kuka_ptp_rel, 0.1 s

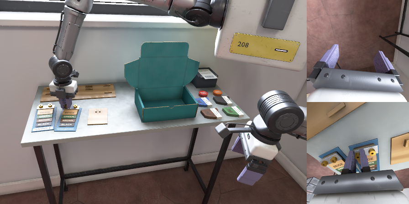R joints -41 106 -35 85 144 -22 124, 209 -709 838, 0 0 -100, -24 97 0, 14. L joints 54 14 -68 104 -121 99 -7, 442 -36 963, 2 -16 -99, -100 -9 0, 94. Torso joints 398. Base. Camera 900 -199 1395, -82 -16 -54, -25 97 8

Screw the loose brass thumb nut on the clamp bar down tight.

R: PTP_REL {A1 -0.26, A2 0.15, A3 -0.02, A4 0.09, A5 0.62, A6 0.28, A7 1.93}
R: GRIP(0.2)
L: PTP_REL {A1 -0.03, A2 0.01, A3 -0.01, A4 0.05, A5 0.00, A6 0.01, A7 0.04}
